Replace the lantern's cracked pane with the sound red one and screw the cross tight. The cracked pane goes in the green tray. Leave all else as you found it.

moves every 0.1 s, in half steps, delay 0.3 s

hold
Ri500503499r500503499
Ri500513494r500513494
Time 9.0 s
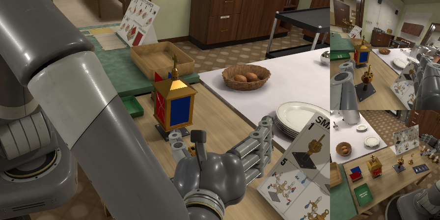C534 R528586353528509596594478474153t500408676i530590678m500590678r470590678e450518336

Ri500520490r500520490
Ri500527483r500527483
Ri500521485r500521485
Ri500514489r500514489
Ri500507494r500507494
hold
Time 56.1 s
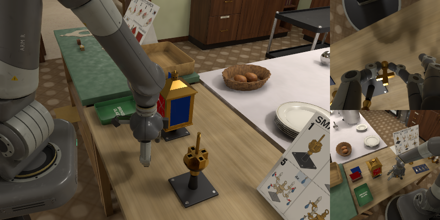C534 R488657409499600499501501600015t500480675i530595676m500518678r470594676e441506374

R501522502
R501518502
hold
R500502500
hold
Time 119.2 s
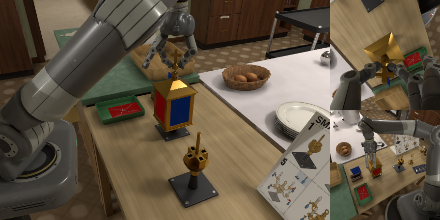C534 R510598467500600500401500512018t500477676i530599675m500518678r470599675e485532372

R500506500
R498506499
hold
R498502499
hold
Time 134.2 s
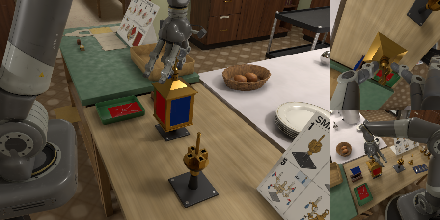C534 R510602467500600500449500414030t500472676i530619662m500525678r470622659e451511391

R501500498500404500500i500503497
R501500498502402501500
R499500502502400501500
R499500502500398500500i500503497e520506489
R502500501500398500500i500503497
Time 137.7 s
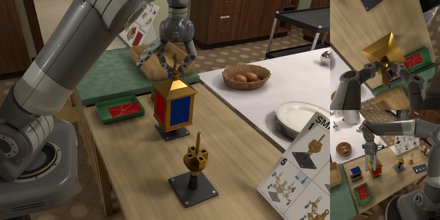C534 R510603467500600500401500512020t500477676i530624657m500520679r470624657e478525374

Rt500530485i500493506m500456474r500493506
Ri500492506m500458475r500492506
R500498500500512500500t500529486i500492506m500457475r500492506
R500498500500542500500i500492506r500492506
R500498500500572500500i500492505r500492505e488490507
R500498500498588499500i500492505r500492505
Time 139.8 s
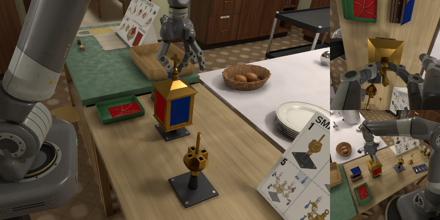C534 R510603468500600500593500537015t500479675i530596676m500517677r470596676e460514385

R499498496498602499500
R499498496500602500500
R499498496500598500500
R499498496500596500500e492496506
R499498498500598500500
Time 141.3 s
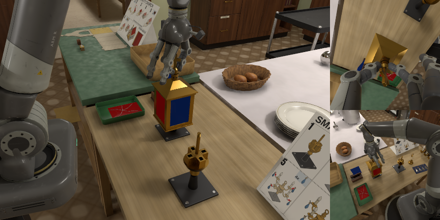C534 R510603467500600500432500427015t500479675i530596676m500517677r470596676e449511393

Rt500505499m500493498
Rt500499500m500501500
Rt500498500m500502500
Rt500497499m500503499
Rt500497499m500503499
Rm500503500
hold
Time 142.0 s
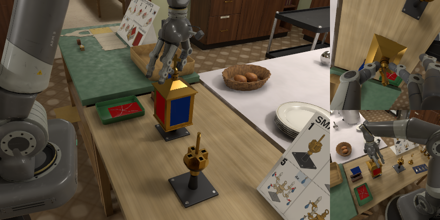C534 R510603467500600500430500428020t500476676i530596676m500519678r470596676e449511393

R499500502500490500500i500513493m500503501r500513493
R500500500500460500500t500500501i500520489r500520489e510502493
R500500500500430500500t500499501i500520488m500503501r500520488
R502500499500412500500i500515489r500515489
R500500500500406500500i500510492m500501500r500510492
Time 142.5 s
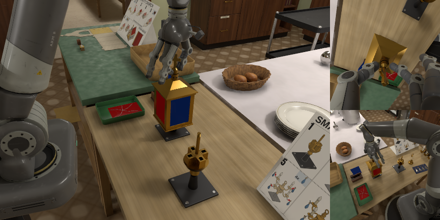C534 R510603467500600500431500428026t500473675i530596676m500522677r470596676e449511393

R500500500500404500500
R501500498500402500500i500503497r500504497
R500500500500402500500i500501499e516506488
R500500500499400502500i500501498
R502500499499400502500i500504496r500502498
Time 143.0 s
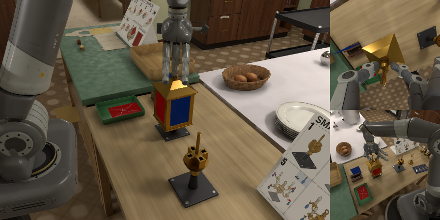C534 R510603467500600500508500400030t500472676i530623658m500525678r470623658e452511390

R502498501502400501500r500502498
R499500502502398501500
R500500500500398500500
R500500500500400500500r500503497e520506487
R500498500500400500500i500505496
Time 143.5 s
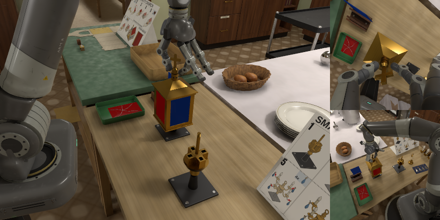C534 R510603467500600500586500450030t500472676i530621660m500525678r470623659e455513387

R500500500500398500500
R499500502500398500500i500502498
R499500502500400500500e522512488
R501500498500400500500
R501500498500400500500
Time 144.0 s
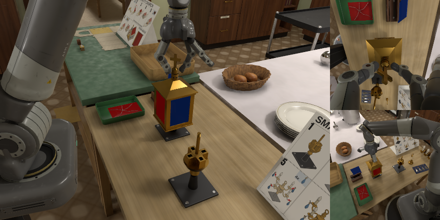C534 R510603467500600500590500544030t500472676i530625657m500525678r470623659e460514384

R498500501500398500500
R498500499498398499500e527514487
R500500500498400499500
R501500498500400500500
R498500499500400500500
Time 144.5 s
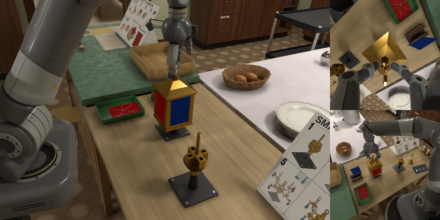C534 R510603468500600501513499599030t500472676i530625657m500525678r470623659e465517381

R498500499500400500500
R500502500499400502500e528518489
R501500498498406499500
R501500498500418500500
R498500501500448500500
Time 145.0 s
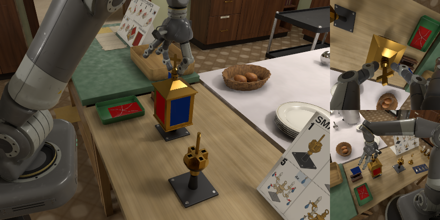C534 R510603467500600500425500566030t500472676i530625657m500525678r470623659e471520377

hold
hold
hold
R501498498500500500500t500505500m500495500r500502498
hold
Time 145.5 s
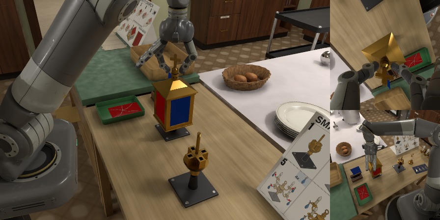C534 R510603467500600500401500512030t500472676i530625657m500525678r470623659e475523375

R500500500t500505500m500495500
Rt500505500m500495500
Rt500499500m500495500
Rt500504499m500495498
Rt500516494i500495504m500478490r500500499
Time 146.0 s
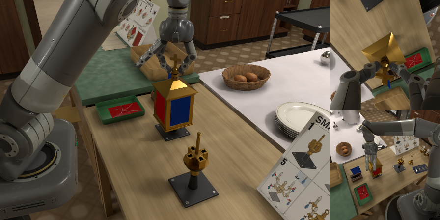C534 R510603467500600500401500512021t500477676i530625657m500520678r470622660e475523375

Rt500527488i500493506m500463480r500496503
R500500500500512500500t500531485i500493506m500458475r500494505e502502499
R500498500500544500500i500492506r500494504
R499498502500574500500i500492506m500457475r500496503
R499498502500590500500i500492506r500496503e463476519
R500498500500598500500i500492505r500494504
R500498500499602498500i500492505r500497502
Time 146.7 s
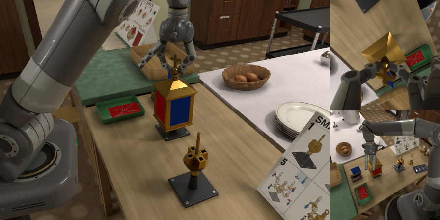C534 R510603467500600500404500527016t500479675i530617664m500518677r470613667e475523376

R502498501501602498500i500493504
R502498501500600500500i500493504r500499501
R502498499500602500500
R502498499500602500500i500495502e482490511
R502498499501600498500r500501499
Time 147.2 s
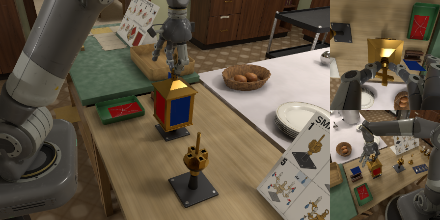C534 R510603468500600500464500593015t500479675i530605672m500518677r470608670e466517380

R502498499500600500500i500497501
R502498499498602499500i500497501r500501499
R503498497500602500500r500497502
R501498496500602500500e486494506
R501498496500602500500
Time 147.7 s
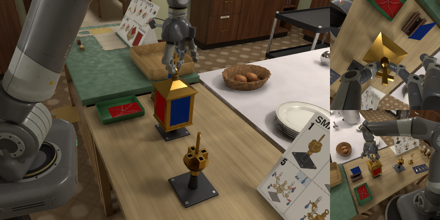C534 R510603468500600500558500582015t500479675i530597675m500518677r470607671e460514384

R501498496500602500500
R501498496498602499500r500500499
R501498496498600499500
R499498496500600500500r500499500
R499498496500600500500m500458475r500495503
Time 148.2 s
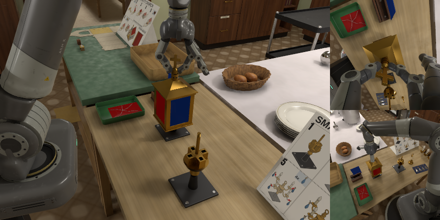C534 R510603468500600500600500497015t500479675i530595676m500517677r470604673e456513388

R499498496500598500500r500493503e491498504
R499496496500596500500
R499496496500598500500
R499498498500598500500r500497501
R497498497500596500500
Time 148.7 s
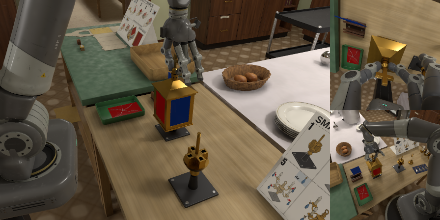C534 R510603467500600500554500416015t500479675i530595676m500517677r470599674e452512390

R497496497500596500500
R499496498498590499500
R499496498498580499500
R499496498500552500500
hold
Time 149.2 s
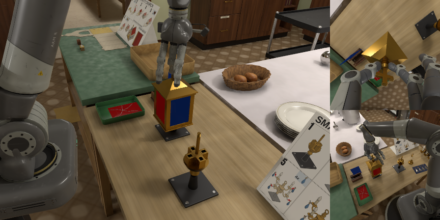C534 R510603467500600500464500407015t500479675i530595676m500517677r470595676e449511393

R499496498500502500500
hold
Rt500526488m500463480
Rt500511496m500483494
Rt500499500m500500501
Rt500498500m500501500
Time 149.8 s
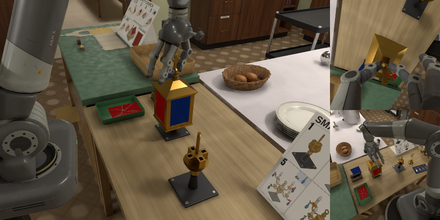C534 R510603467500600500430500428015t500479675i530595676m500517677r470594676e448511394

Rt500498499m500503499
Rt500497499m500504499
R500500500500500500500t500496500i500512494m500505500r500513494
Rt500496500i500517491r500517491
R500502500500498500500t500498500i500517490m500503500r500517490
R498502499500472500500i500516489r500516489e509500492
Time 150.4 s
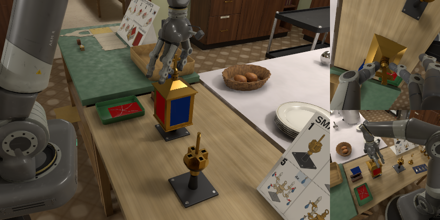C534 R510603467500600500431500428023t500475675i530595676m500521677r470594676e448511394

R500500500500440500500i500513490m500501500r500513490
R501498498500420500500i500510492r500510492
R500500500500408500500
R500500500500404500500
R500500500500404500500
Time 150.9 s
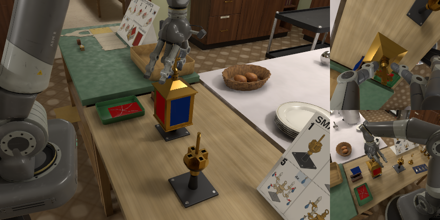C534 R510603467500600500448500414030t500472675i530619662m500525678r470619662e449511392

R500500500500402500500r500501499
R500500500499402502500
R502500501499404502500e518506489
R502500501502402501500
R501498498502400501500
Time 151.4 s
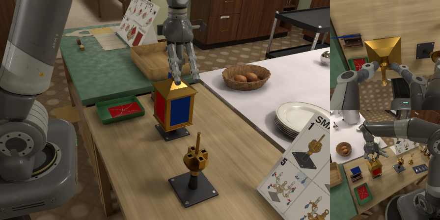C534 R510603467501600500537499407030t500472675i530624657m500525678r470624657e451511391

R498498499500400500500
R499500502500400500500
R502500501500398500500
R500500500500398500500e522508488
R500500500500400500500
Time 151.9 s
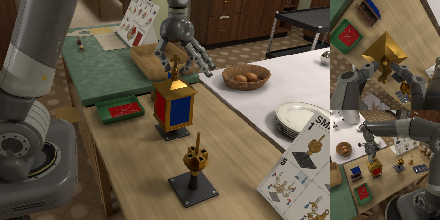C534 R510603467500600500597500477030t500472675i530624657m500525678r470625657e455512388

R500500500500400500500
R498500501499398502500
R500500500498400499500
R500500500500400500500e523510486
R498500499500398500500
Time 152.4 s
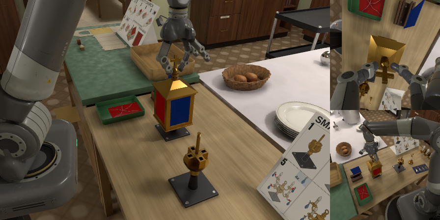C534 R510603467500600500573500568030t500472675i530624657m500525678r470625657e459514385

R501500498500398500500
R500500500500400500500
R500500500500400500500e525514486
R498500499498398499500
R501500498498400499500
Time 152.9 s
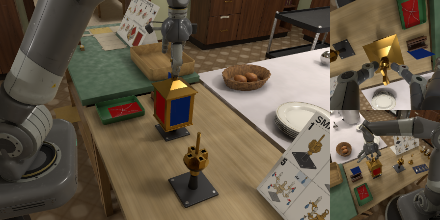C534 R510603467500600500483500599030t500472675i530624657m500525678r470625657e465516381

R500500500500404500500
R500500500500412500500e524516488
R498500499499432502500
R500500500500466500500
R500500500500492500500
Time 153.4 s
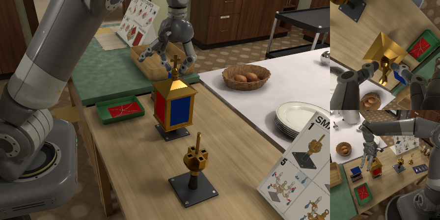C534 R510603467501600500409500542030t500472675i530624657m500525678r470625657e470520378

hold
hold
Rt500504500m500496500
hold
Rm500496500
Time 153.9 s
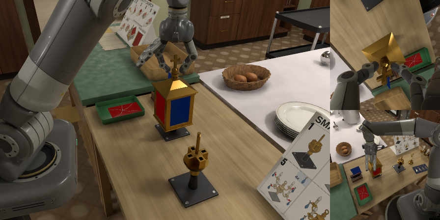C534 R510603467500600500401500512030t500472675i530624657m500525678r470625657e473522376

Rt500504500m500496500
Rm500496500
Rt500499500m500496500
Rt500507498i500498501m500488496r500498502
Rt500519492i500493506m500472486r500493506
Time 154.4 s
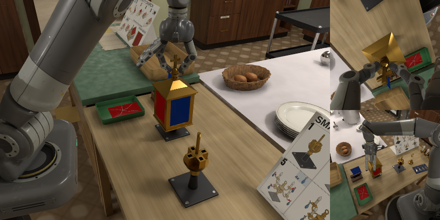C534 R510603467500600500401500512022t500476675i530624657m500521678r470625657e473522376

Rt500525489i500492506m500465481r500493506
Rt500520491i500492506m500471485r500492506
R500498500500512500500t500521491i500492506m500470485r500492506
R500498500500542500500i500492505m500469485r500492506
R500498500500570500500t500523491i500492505m500466483r500492505
R500498500498588499500t500526489i500492505m500462480r500492505
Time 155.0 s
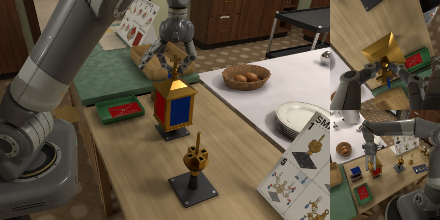C534 R510603467500600500401500513016t500478675i530615664m500517677r470616664e473522376

R500500500498596499500t500528487i500492505m500459476r500492505e480488513
R500500500501600498500i500492504m500458475r500492505
R502500501501602498500i500491504r500492504
R502500501500604500500i500493503
R502500499500604500500e482490511
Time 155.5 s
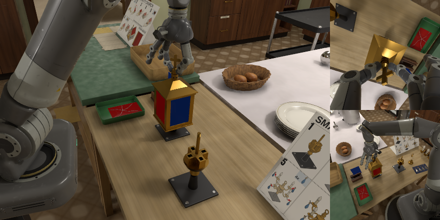C534 R510603467500600499437500578016t500479675i530603672m500518677r470604672e469519379

R502500499500602500500m500458476r500497501
R502500499500602500500
R502500499500602500500
R501500498498600499500e483492510
R501500498498598499500
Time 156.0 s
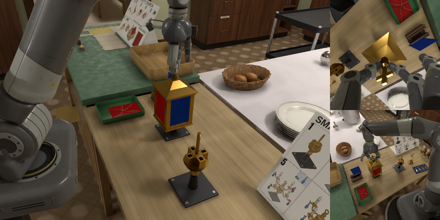C534 R510603468500600500531500595016t500479675i530595676m500517677r470596676e463516383

R501500498500598500500
R501500496501600498500
R501500496500600500500
R501500498500598500500e490498507
R501500498500598500500
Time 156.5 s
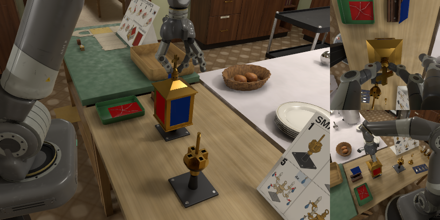C534 R510603468500600500596500528016t500479675i530595676m500517677r470595676e458513387

R499500498500596500500
R499500498500588500500
R499500498500578500500
R499500498500564500500
R499500498500554500500
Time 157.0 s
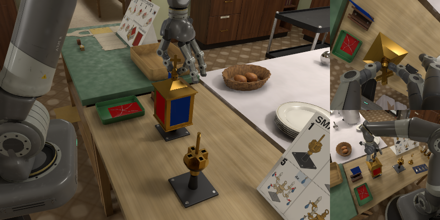C534 R510603467500600500579500439015t500479675i530595676m500517677r470595676e454512389

R499500498500546500500
R501500498500540500500
R501500498499534502500
R499500498499528502500
R499500498500524500500
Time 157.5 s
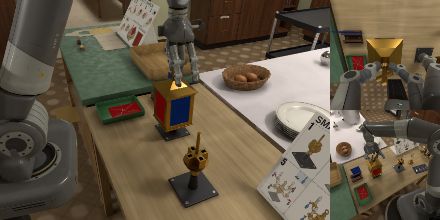C534 R510603467500600500535500406015t500479675i530595676m500517677r470595676e451511391

R499500498500518500500
R499500498500510500500
hold
hold
R501500498500516500500
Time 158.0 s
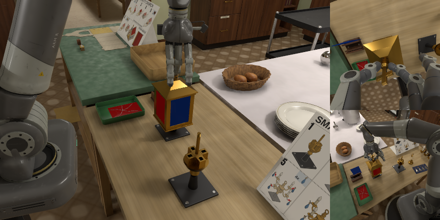C534 R510603467500600500513500401015t500479675i530595676m500517677r470595676e451511392

R499500498500530500500e503500497
R499500498500536500500
R501500498500534500500
R501500498500522500500
hold
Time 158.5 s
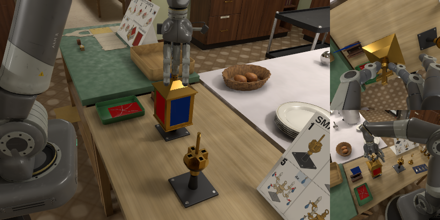C534 R510603467500600500497500400016t500479675i530595676m500517677r470595676e451511392

hold
Rt500522491m500468484
Rt500508498m500488496
Rt500499500m500501500
Rt500498500m500502500
Rt500497499m500503499
Rt500497500m500503500
Rt500487500i500513493m500513501r500514493
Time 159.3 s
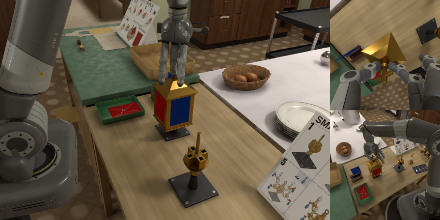C534 R510603467500600500485500401018t500477676i530595676m500518678r470595676e450511392

Rt500484500i500520489m500515501r500520489
Rt500489500r500519488
Ri500516489r500515489
Rt500499500i500511492m500503500r500511492
Ri500509493r500507494
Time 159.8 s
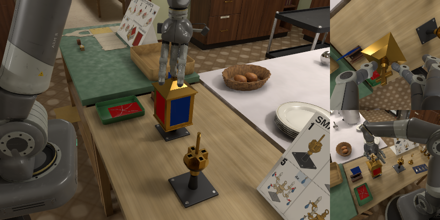C534 R510603467500600500484500401041t500466676i530606670m500530678r470607670e450511392

R498498499r500504497
R498482499
R500462500r500501499
R500442500
R500428500
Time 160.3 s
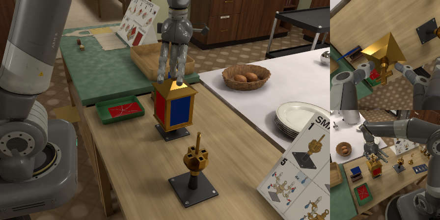C534 R510603467500600500484500401052t500461676i530624658m500536678r470623658e450511392

R500420500
R497420497500496500500
R484430483504480495500
R469444470510462488500
R456462458511452482500
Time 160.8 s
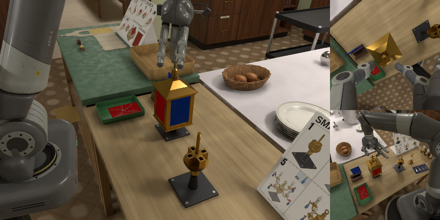C534 R510587467500600500484500401052t500461676i530624657m500536678r470624657e447510391

R453480453512446481500
R454490456510446478500
R458492457509452477500
R466492465505462483500
R478494477501474488500
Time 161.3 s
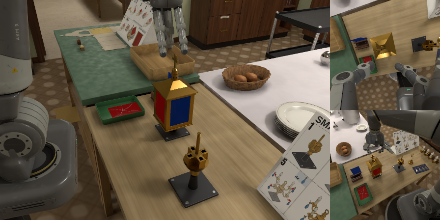C534 R501574459511599510521508403053t500461676i530624657m500537678r470624657e424504381

R489498488500486494500
R495500494
R499500498500498500500
R500500500
hold
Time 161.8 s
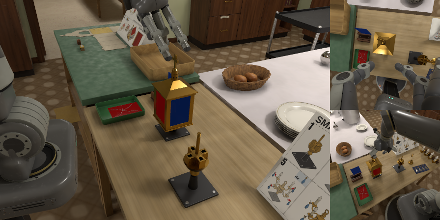C534 R494572451521596520552507415053t500461676i530624657m500537678r470624657e402504375

hold
hold
hold
hold
hold
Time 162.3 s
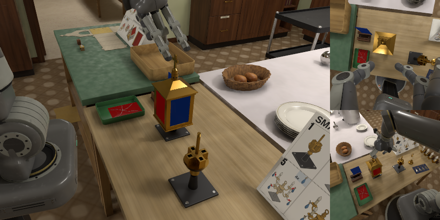C534 R493572451521596521553507415053t500461676i530624657m500537678r470624657e402504375

hold
hold
hold
hold
hold
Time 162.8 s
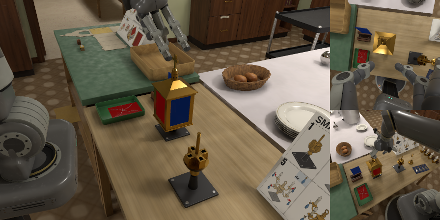C534 R493572451521596520552507415053t500461676i530624657m500537678r470624657e402504375

done
